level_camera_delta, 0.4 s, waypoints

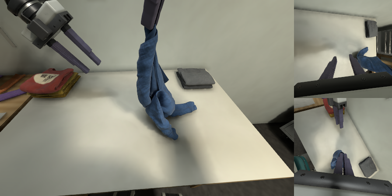R 6 41 248, -22 92 33, 55 -16 82, 4. L -201 196 355, 52 85 3, 85 -52 5, 50. Base. Head 3 46. Camera 376, 0 72 70, 100 0 0

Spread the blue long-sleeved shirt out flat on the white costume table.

R490495503502476491503 L500500500 B500500500
